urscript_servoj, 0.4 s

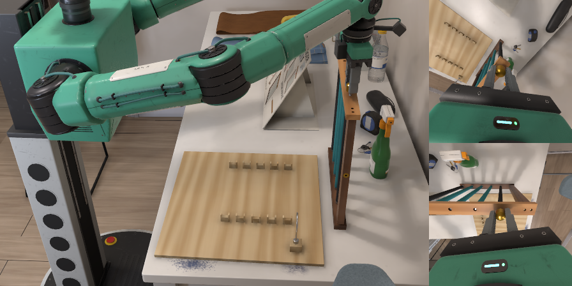R joints 107 12 -93 54 -77 99 -148, 738 -80 1139, 0 1 -100, 17 -98 -1, 22. L joints 108 22 -96 59 104 -98 153, 739 173 1139, 1 -1 -100, 90 43 0, 22. Torso joints 614. Base. Camera 580 -1228 1757, -13 81 -57, 99 12 -5
servoj([1.8600, 0.2101, -1.6300, 0.9408, -1.3418, 1.7272, -2.5745]) # right
rq_move(204) # right
servoj([1.8876, 0.3819, -1.6841, 1.0359, 1.8186, -1.7139, 2.6695]) # left
rq_move(204) # left
set_torso([0.614])
set_base([0.000, 0.000, 0.0000])

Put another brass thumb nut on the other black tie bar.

servoj([1.8556, 0.2113, -1.6311, 0.9435, -1.3442, 1.7227, -2.5740]) # right
rq_move(228) # right
servoj([1.8826, 0.3834, -1.6846, 1.0376, 1.8155, -1.7098, 2.6689]) # left
rq_move(227) # left
